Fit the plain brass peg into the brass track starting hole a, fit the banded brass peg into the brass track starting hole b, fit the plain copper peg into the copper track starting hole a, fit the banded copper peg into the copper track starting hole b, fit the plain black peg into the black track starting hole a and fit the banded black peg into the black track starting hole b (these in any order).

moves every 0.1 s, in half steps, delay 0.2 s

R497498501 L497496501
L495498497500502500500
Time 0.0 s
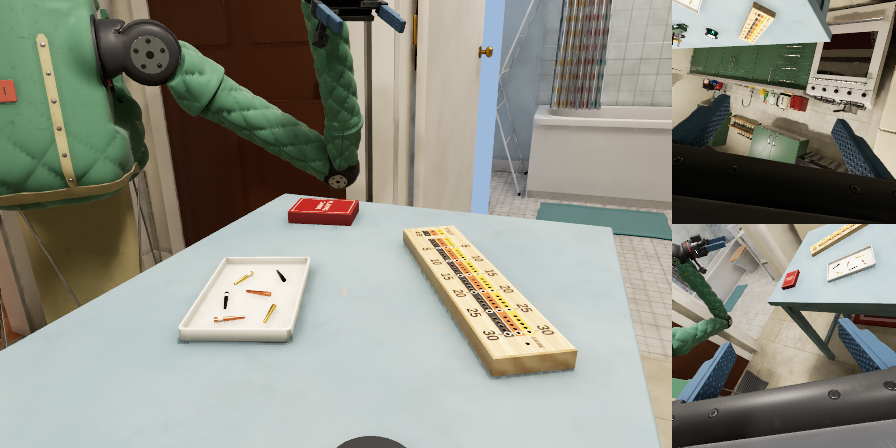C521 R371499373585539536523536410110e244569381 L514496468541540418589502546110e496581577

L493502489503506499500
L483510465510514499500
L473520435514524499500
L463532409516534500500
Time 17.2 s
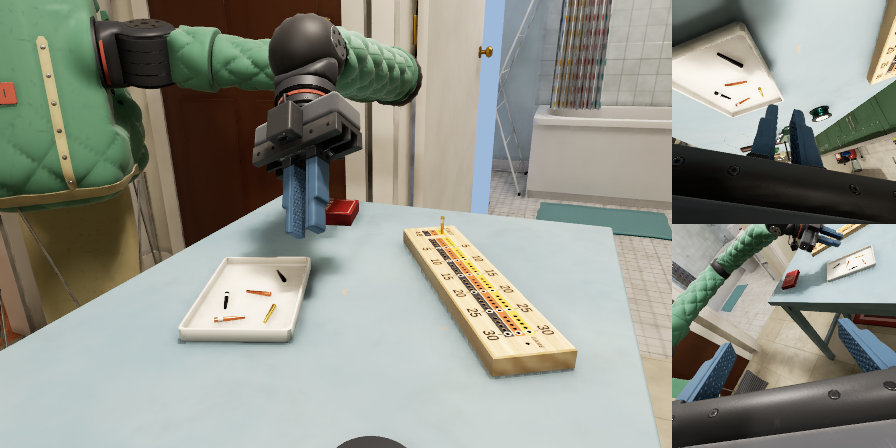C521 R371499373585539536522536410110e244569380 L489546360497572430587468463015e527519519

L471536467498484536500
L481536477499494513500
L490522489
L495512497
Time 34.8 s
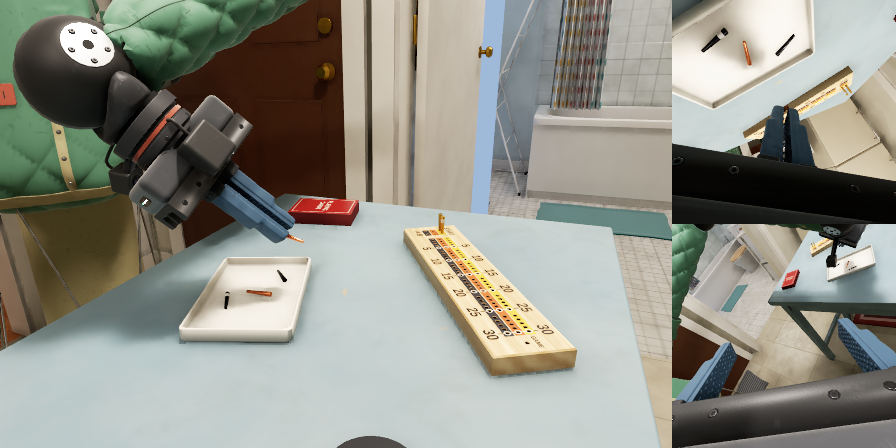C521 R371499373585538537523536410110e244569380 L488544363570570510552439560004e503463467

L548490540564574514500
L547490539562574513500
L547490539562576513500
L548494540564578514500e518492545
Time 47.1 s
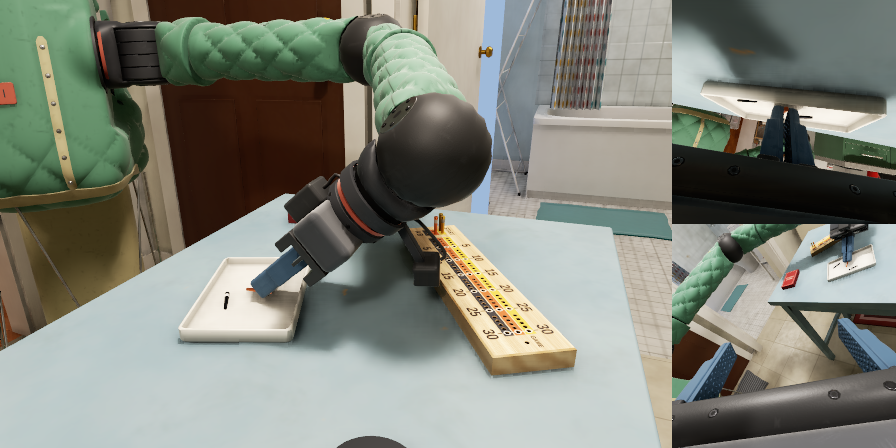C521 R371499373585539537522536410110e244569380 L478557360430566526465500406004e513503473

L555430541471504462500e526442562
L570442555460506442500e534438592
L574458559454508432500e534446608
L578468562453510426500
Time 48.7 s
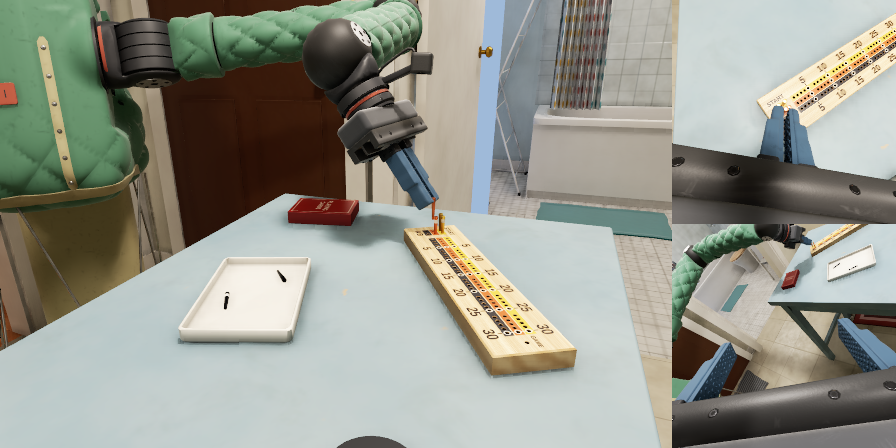C521 R371499373585539537523536410110e244569380 L526549392549579463438502422004e529491535

hold
hold
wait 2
L496498502497498498500
L496502502493498496500
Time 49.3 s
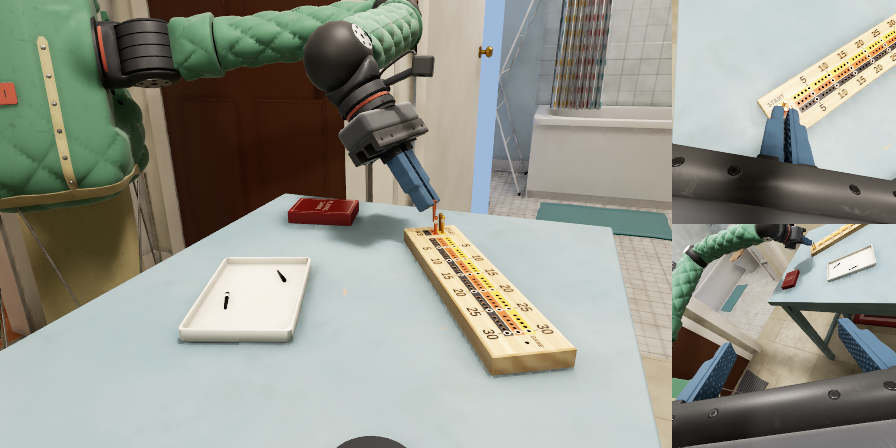C521 R371499373585539537522536410110e244569380 L526550392549579463438502422004e529491535

L496506502
L497510501
L497510501
L497510501
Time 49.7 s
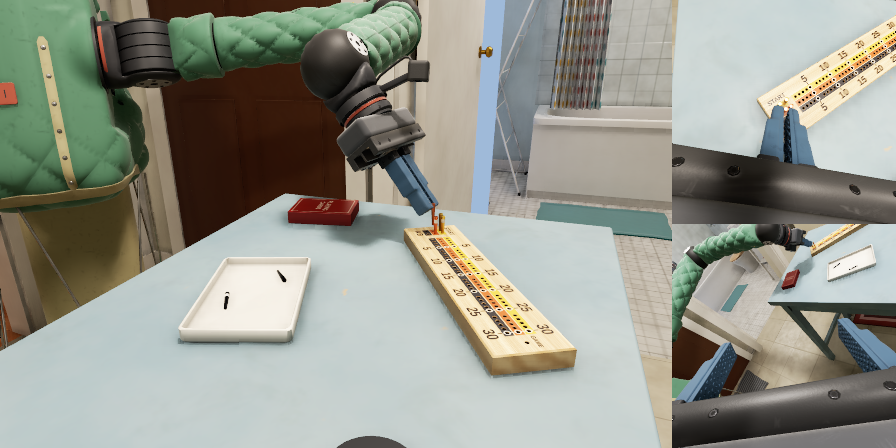C521 R371499373585539536522536410110e244569380 L526551393551577461439500421004e529492536

L497504501
L497502501
hold
hold
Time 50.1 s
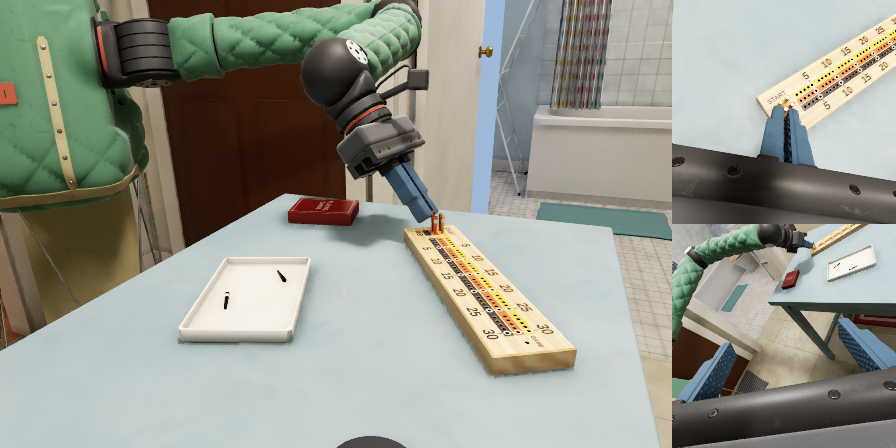C521 R371499373585539537522536410110e244569380 L526553393551577461438501421004e529493536

hold
L497500501
L497504501
L497506501
L497506501500500500500
hold
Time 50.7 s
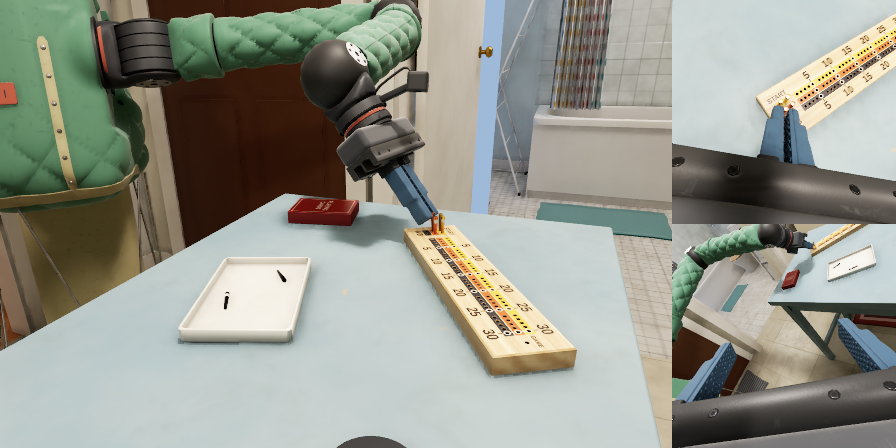C521 R371499373585539537522536410110e244569380 L526554393551577461439500421004e529493536

L497506501
hold
hold
L497498501
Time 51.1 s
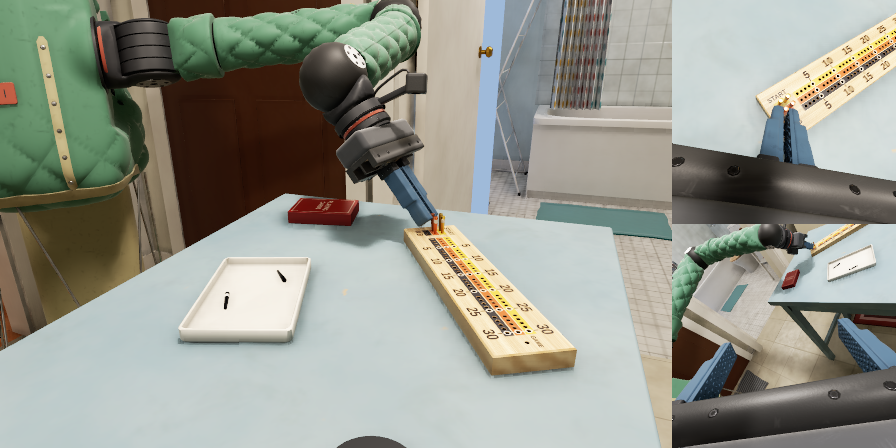C521 R371499373585539537522536410110e244570380 L526554393551576461439500421004e529493535

L497496501
L497492501
hold
hold
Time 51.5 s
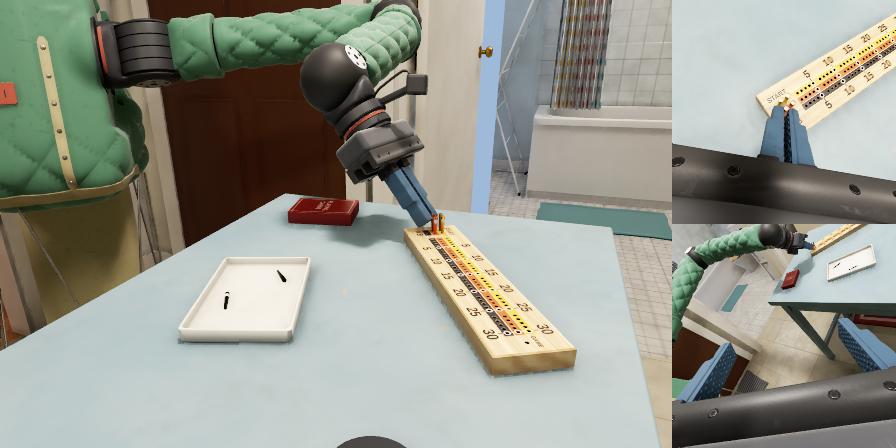C521 R371499373585539537522536410110e244570380 L526555393551577461439501421004e529493535

hold
hold
hold
L499494502500500500515
hold
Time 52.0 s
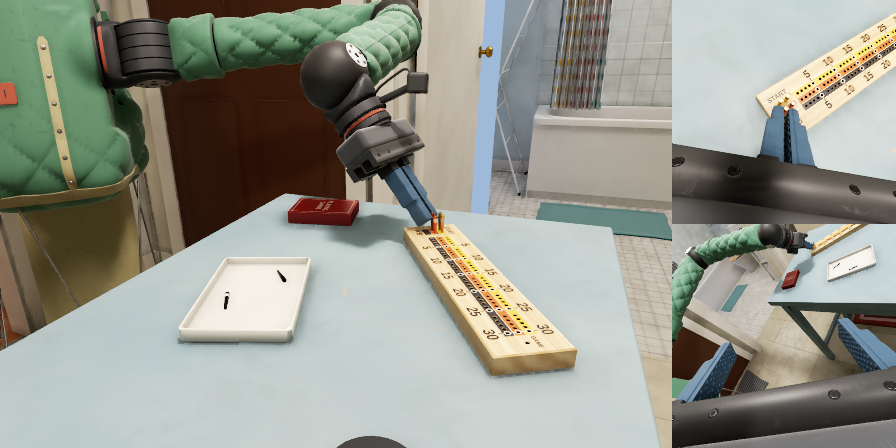C521 R371499373585539536522536410110e244569380 L526554392551577461439500421004e529493536

hold
hold
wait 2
L494488503498500499494
L488476505
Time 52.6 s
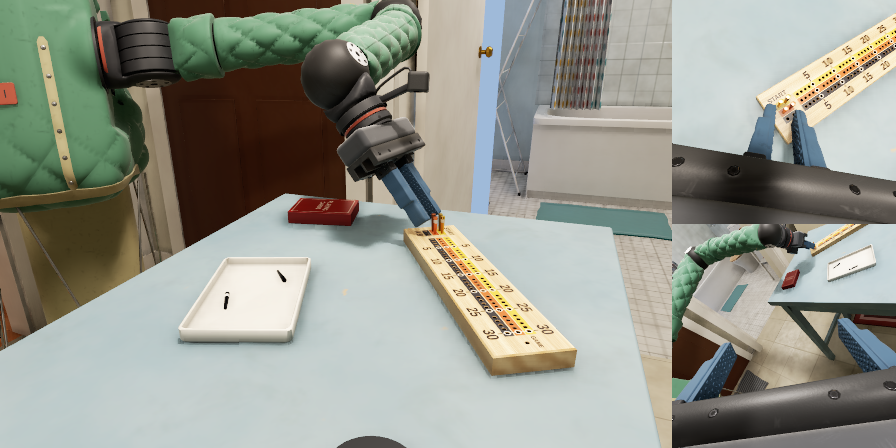C521 R371499373585539537522536410110e244569380 L526554393551577461439500421019e529493536

L467456501496496502500
L443442494490490508500
L429450479475472523500e497482461
L422470466462456538500
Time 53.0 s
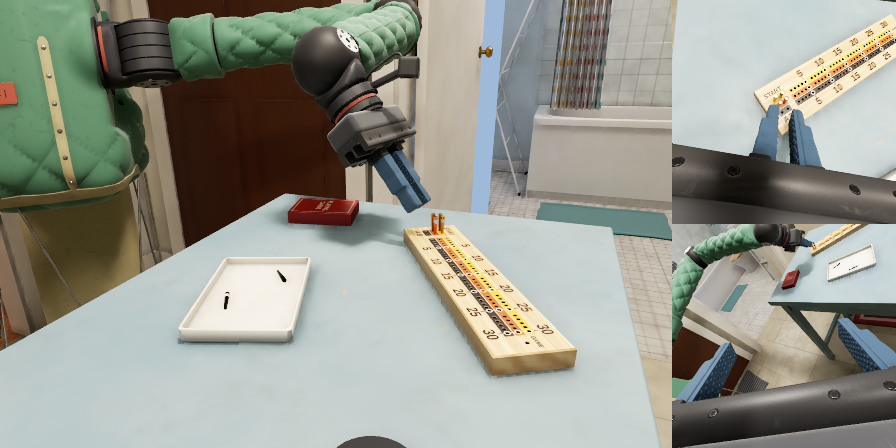C521 R371499373585539536522536410110e244569380 L519547392550577460441496419013e529492535

L426484459454446547500
L431492460455442550500
L435494460455442553500
L437496461456442555500
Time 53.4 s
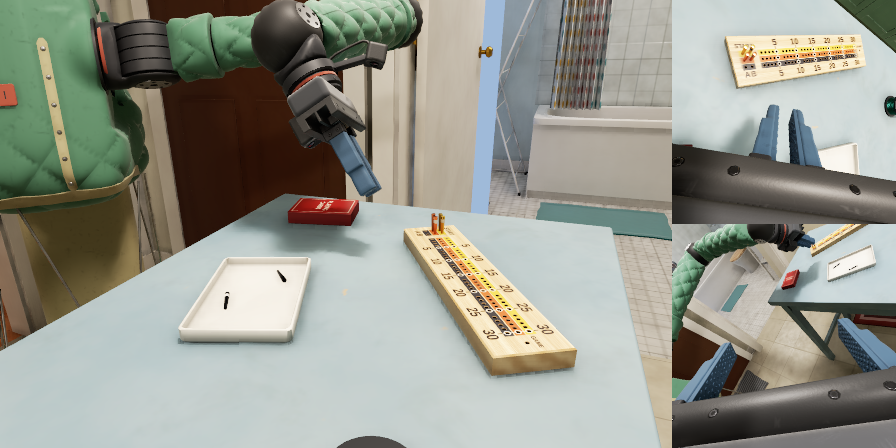C521 R371499373585539537522536410110e244570380 L506543386543578454474462411013e528491530

L442498461458442556500e499512462
L443498462461442558500
L444498461463442559500
L444504461466440561500
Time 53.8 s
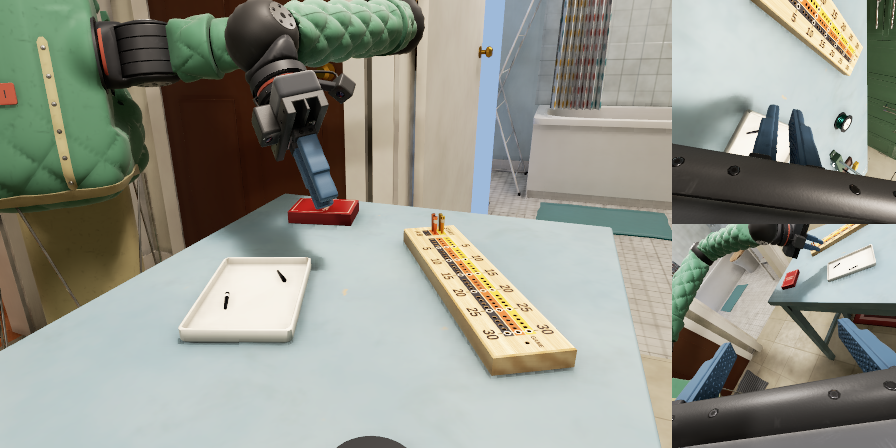C521 R371498373585539537522536410110e244569380 L494543377532578446531437429013e528493523

L448506463468442562500
L449506464470444563500e494522462
L449510464472442567500
L451514465476446565500
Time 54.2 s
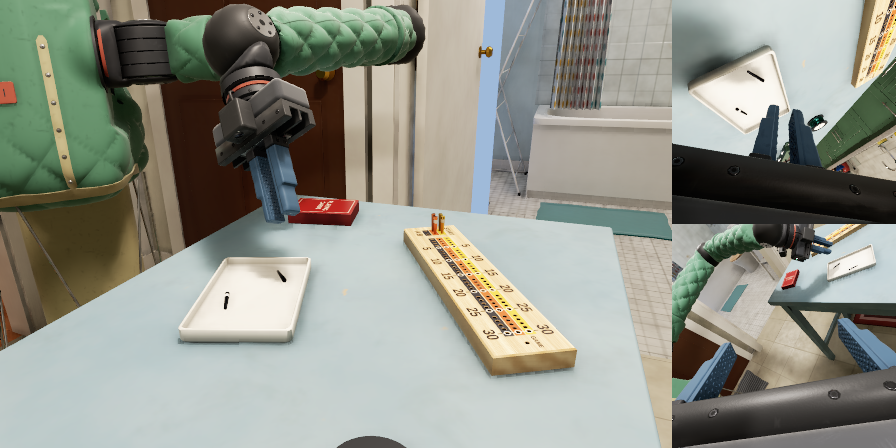C521 R371499373585539537522536410110e244569380 L481545368520576438586456473013e527499514

L455524467480454558500
L459532467485462549500
L469536473492476530500
L481534482
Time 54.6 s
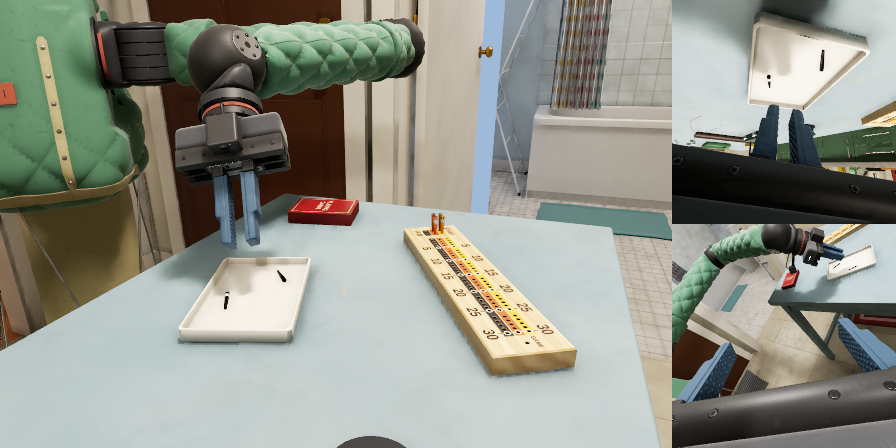C521 R371499373585539536522536410110e244569380 L472550360510574433599495510013e526506508

L492524490e494510475
L498510496
hold
hold
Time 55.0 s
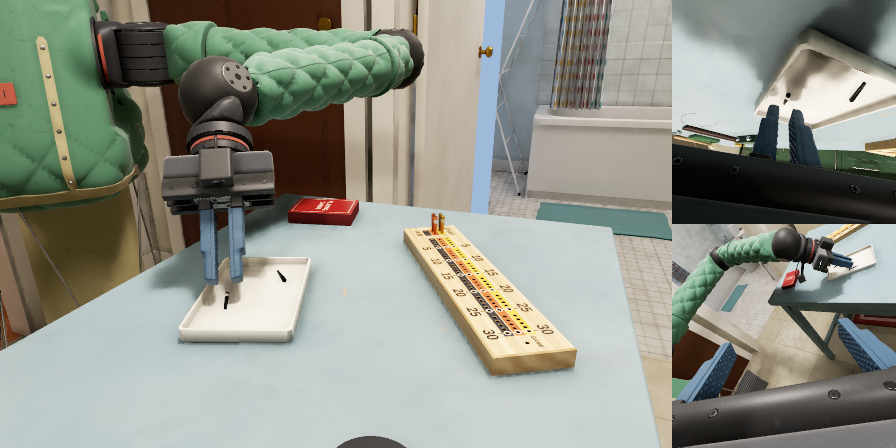C521 R371499373585539537522536410110e244569380 L470556357509573433599500514013e525509505

hold
L498502503
L496506502
L496510502
L497510501
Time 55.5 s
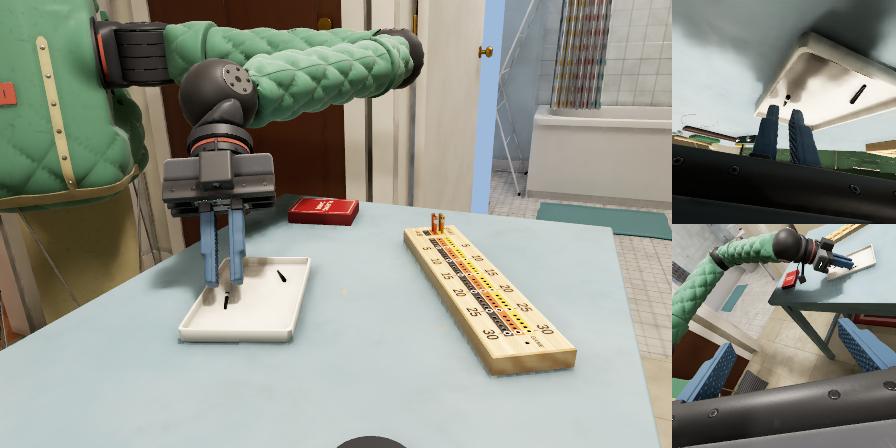C521 R371499373585539537522536410110e244569380 L470557358509573433599500514013e525509505

L499508502
hold
hold
L497498501
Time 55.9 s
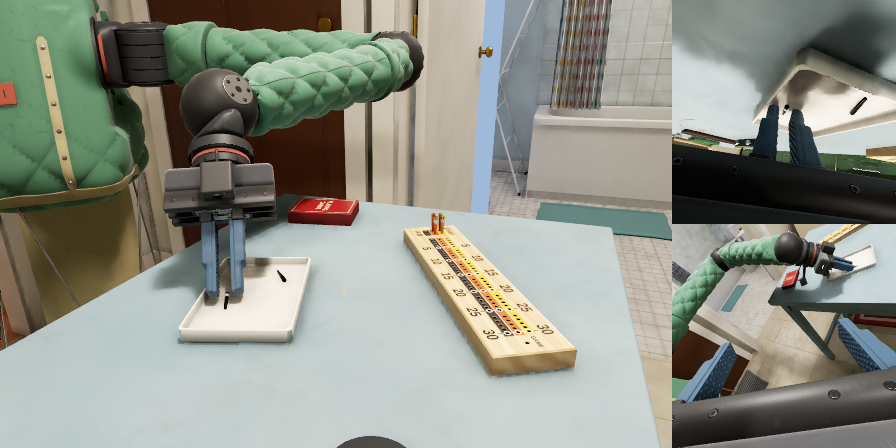C521 R371499373585539537522536410110e244569380 L470559358509573433599500514013e525510505

hold
hold
L497496501500498500487
hold
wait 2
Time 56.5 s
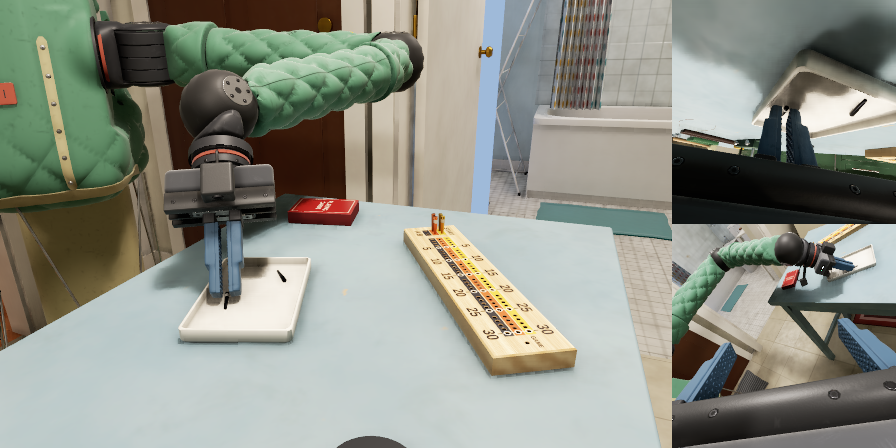C521 R371499373585539537522536410110e244569380 L470559357510573433599500515004e525510505

hold
hold
hold
L499486502
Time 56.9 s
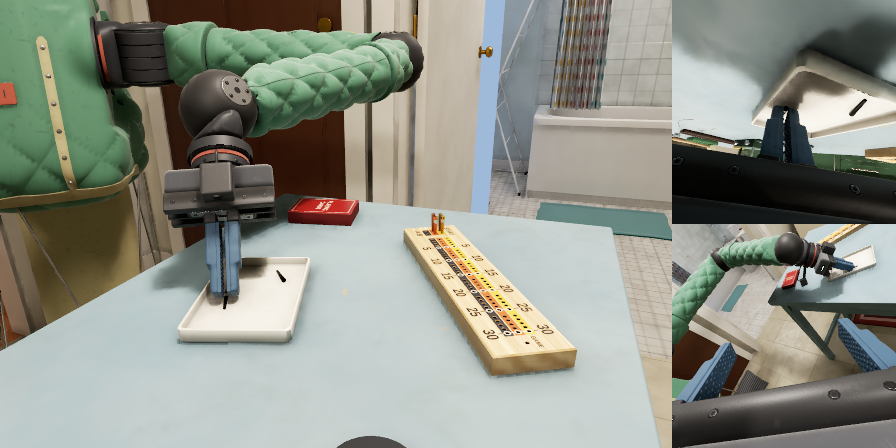C521 R371499373585539537522536410110e244569380 L470559357510573433599500515004e525510505

L502474504499502497500
L517450515505508487500
L535432527512516472500e504458509
L554436538527528451500e501446505
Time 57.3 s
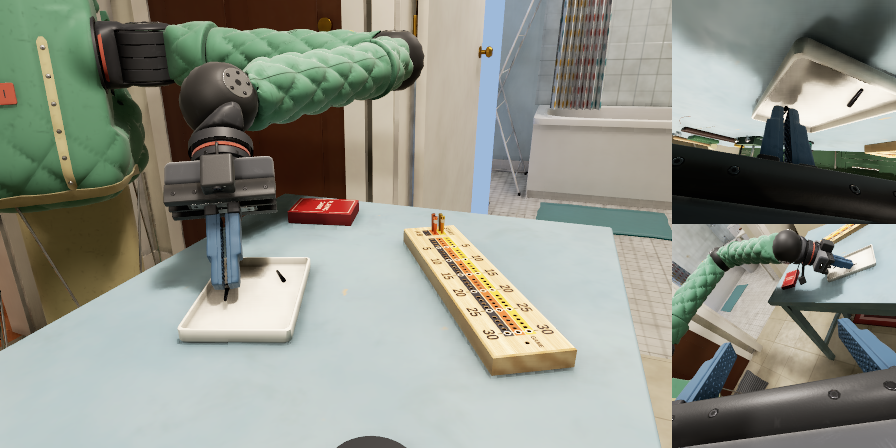C521 R371499373585539537522536410110e244569380 L470556358510573433599498514004e525509505

L566452546539538433500e500446500
L570466548550546427500e495450485
L568476547555546430500e494458483
L569478545559548435500e494458483
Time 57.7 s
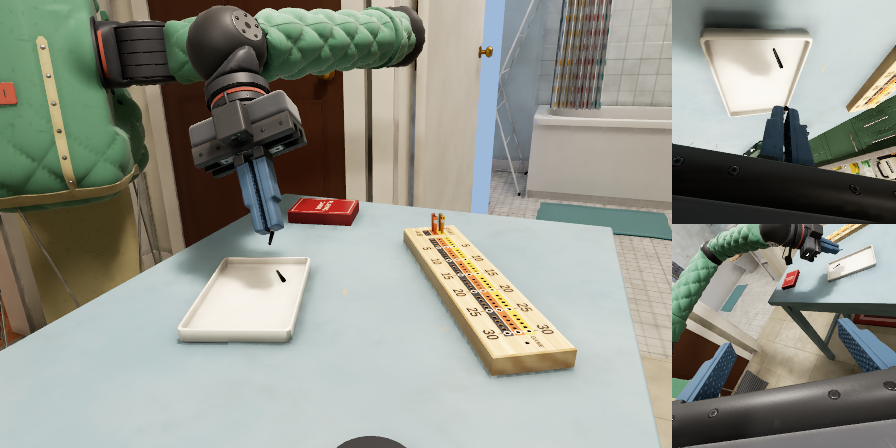C521 R371499373585539537522536410110e244570380 L484544367529580447588456481004e526497509

L571484546566550439500e491460476
L571486546572550445500e491460476
L569490545574548448500e490464473
L570496543577548455500
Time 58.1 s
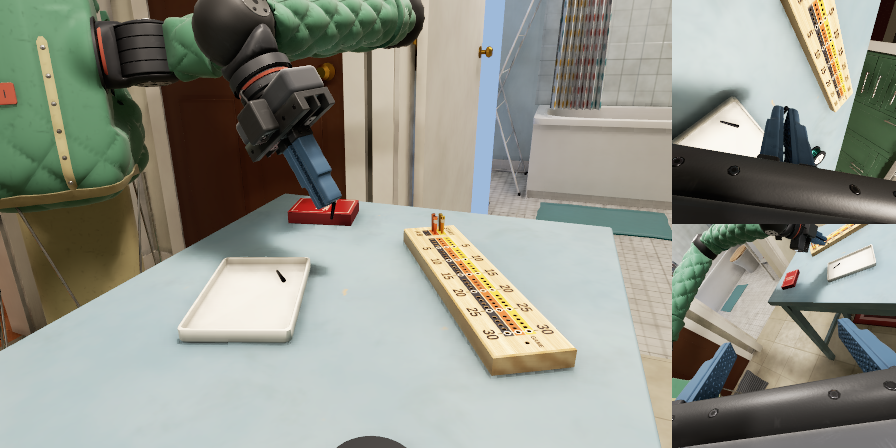C521 R371499373585539537522536410110e244569380 L498541375548581467553443437004e525490508

L573502542579546463500
L571512541570536471500
L567522537557528478500
L551532528535516488500
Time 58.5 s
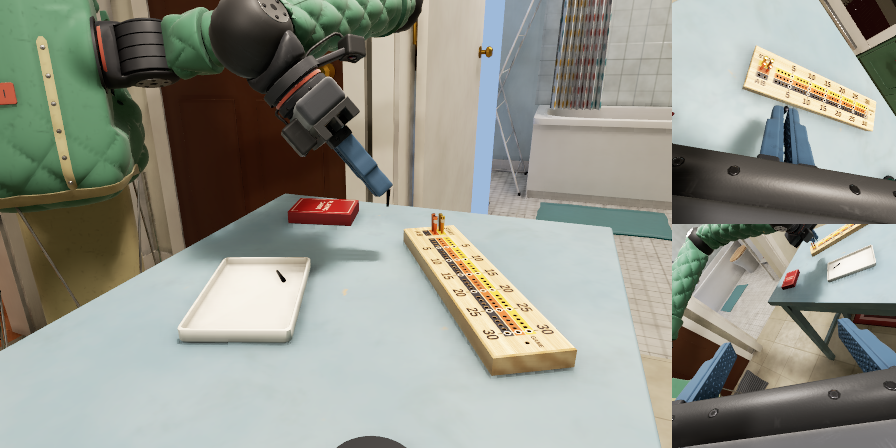C521 R371499373585539537522536410110e244569380 L515542385566575494509483402004e524482506

L532532516
L516524509
L505510503
hold
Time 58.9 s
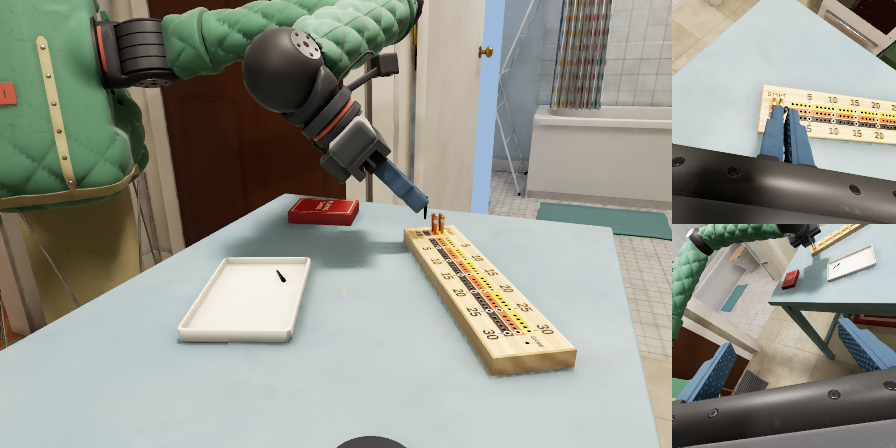C521 R371499373585539536522536410110e244569380 L523549389570572500502498400004e524484507

L497498501
Le496496484
L497496501
hold
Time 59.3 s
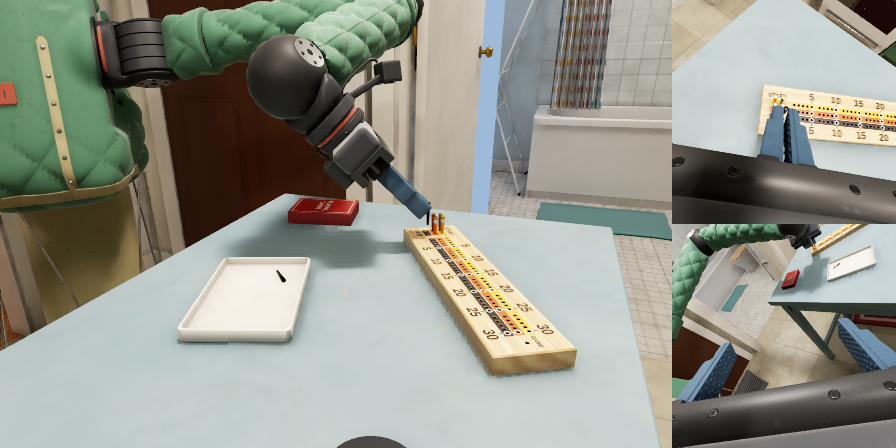C521 R371499373585539537522536410110e244569380 L524550389570572500502498400004e524484507

hold
L499500502503502499500
L498504503504502500500
L498508503
L497510501
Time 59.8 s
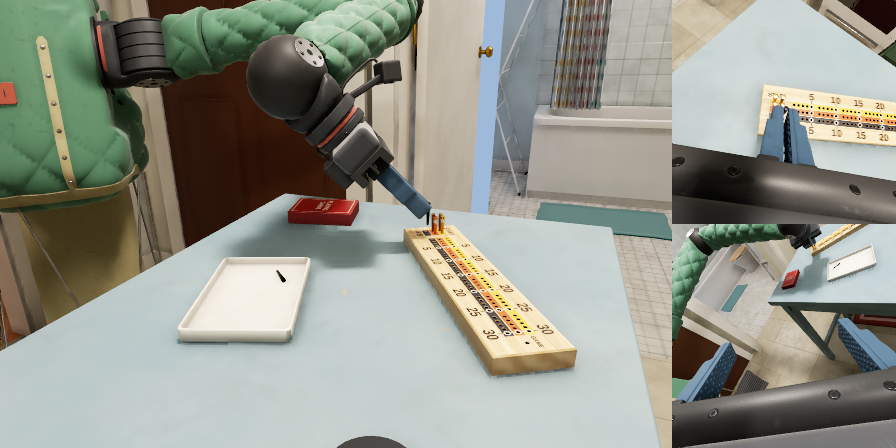C521 R371499373585539537522536410110e244569380 L524550389570572500501499400004e524483507

L497508501
L497506501
L499502502
L499500502
